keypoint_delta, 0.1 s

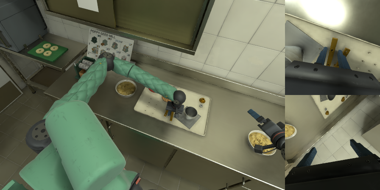R 545 585 338, 12 50 86, -78 -49 39, 110. L 260 963 585, 0 100 1, -96 0 29, 34. Base. Camera 999, 4 79 62, 100 -5 0

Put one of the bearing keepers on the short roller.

R500500500500500500500500500 L500506500533499491468499511 B500500500
